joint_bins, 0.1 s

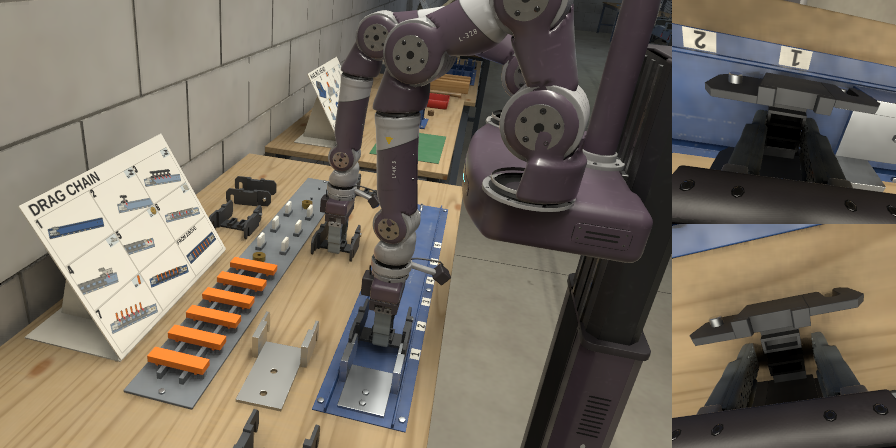R joints 2 64 26 86 -1 4 -1, 419 -200 15, 0 0 -100, 0 100 0, 56. L joints -12 18 92 77 -2 -6 13, 246 149 38, -1 0 -100, 1 100 0, 35. Torso joints 866. Base. Camera 163 988 656, 19 -88 -44, -97 -25 7

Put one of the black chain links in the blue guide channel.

128 128 128 128 128 128 128 152 127 139 120 130 129 122 127 69 128 128 128 128
